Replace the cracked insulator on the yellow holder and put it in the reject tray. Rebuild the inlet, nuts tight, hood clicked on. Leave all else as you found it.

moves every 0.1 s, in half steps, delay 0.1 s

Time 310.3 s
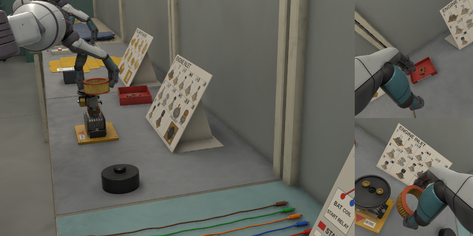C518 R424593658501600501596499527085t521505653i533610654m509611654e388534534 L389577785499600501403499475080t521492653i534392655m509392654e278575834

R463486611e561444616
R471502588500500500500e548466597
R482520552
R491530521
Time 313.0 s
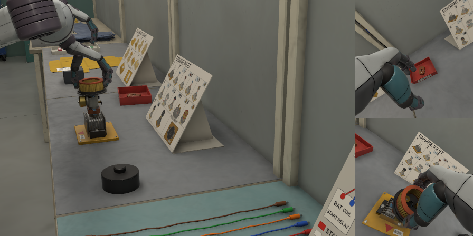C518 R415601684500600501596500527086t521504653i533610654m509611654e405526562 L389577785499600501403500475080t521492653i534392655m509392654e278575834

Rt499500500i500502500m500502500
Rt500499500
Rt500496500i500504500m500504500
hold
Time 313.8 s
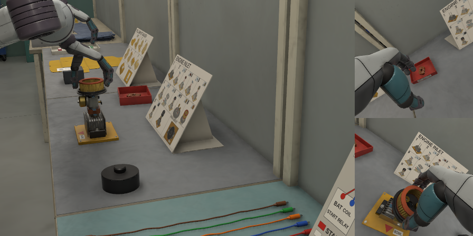C518 R415601684500600501596500527097t521499653i534616655m509616654e405526562 L389577785499600501403500475080t521492653i534392655m509392654e278575834

R502442491
R507432478t500503500i500498500m500498500
R517448444t500506500i500494500m500495500e458494434
R528476410t500509500i500491500m500491500e444518403
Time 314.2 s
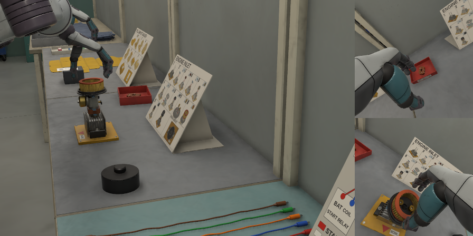C518 R416590682501600501596499527096t521500653i534616655m509616654e402523558 L389577785499600501403499475080t521492653i534392655m509392654e278575834

R536496385t500510500i500490500m500490500e440568381
R540506376t500511500i500490500m500489500
R541518372t500511500i500489500m500489500
R540524374t500511500i500489500m500489500
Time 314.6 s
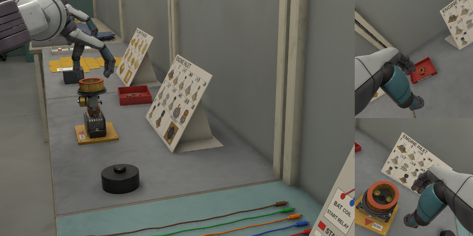C518 R423587660500600501596499527073t522511653i534604655m509604655e389533536 L389576785499600501403500475080t521492653i534392655m509392654e278575834

R538530376t500508500i500495500m500495500
R539536378t500502500i500497500m500496500
R541540378t500502500
R541542378t500501500i500498500m500498500
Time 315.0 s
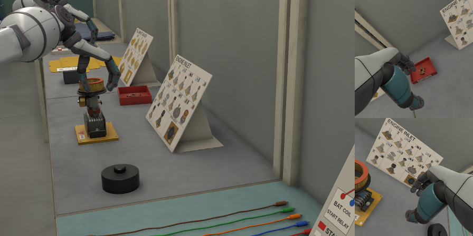C518 R431593634500600501596499527053t522522653i534595655m509595655e370549515 L389576785499600501403500475080t521492653i534392655m509392654e278575834

R539542378t499500500i500499500
R539542378t500501500
R539540378
R539540378e423536472
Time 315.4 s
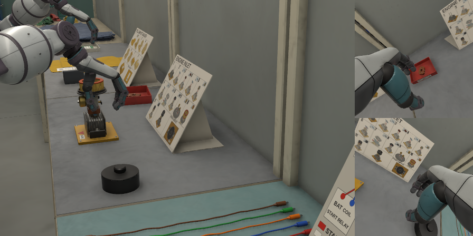C518 R440602608500600501596500527051t521522653i534593655m509593654e350560504 L389576785499600501403500475080t521492653i534392655m509392654e278575834

R539542378500500500500e432534478
R539542380e442530484
R534544392e454524489
R527546412
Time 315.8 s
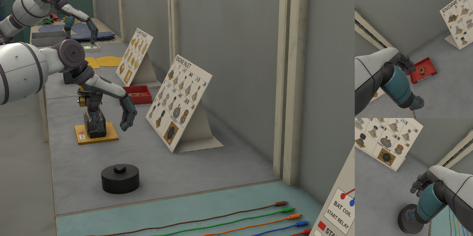C518 R448611582500600501596500528050t521523653i534593655m509593654e336567499 L389576785499600501403500475080t521492653i534392655m509392654e278576834

R518546448
R507542478
R501524496
hold
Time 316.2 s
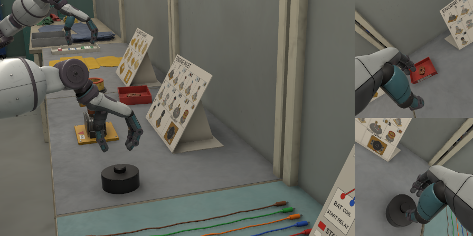C518 R452620570500600501596500528050t521523653i534593655m509593654e331569498 L389576785499600501403500475080t521492653i534392655m509392654e278575834

hold
hold
R500514500
R502532499
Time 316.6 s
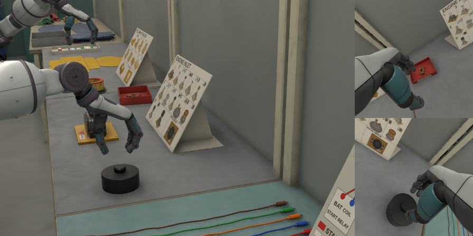C518 R452621570500600501596499527050t521523653i534593655m509593654e331569498 L389576785499600501403500475080t521492653i534392655m509392654e278575834

R502554499
R499566498t500501500i500498500m500498500
R498558499t500505500i500495500m500496500
R498538501m500496500e498508501
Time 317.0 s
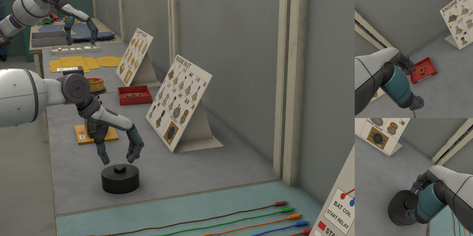C518 R452631569500600501596500527050t521523653i534593655m509592654e331569498 L389577785499600501403500475080t521492653i534392655m509392654e278575834

R500516500i500499500m500498500
Rt501512498i500495499m500494498
Rt500499500i500499500m500499500
Rt500507499i500496499m500496499
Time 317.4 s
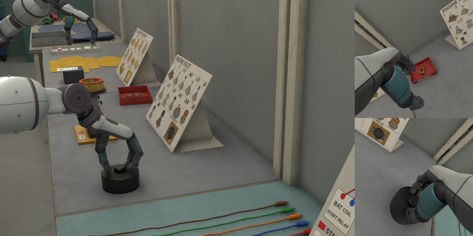C518 R452636569500600501596499527039t522529653i534588654m509588654e331570498 L389576785499600501403500475080t521492653i534392655m509392654e278575834

R500502500t501513497i499492499m500493498
Rt502525493i499487497m500487496
Rt502520494i499490498m500490497
Rt502521494i499490498m499488497
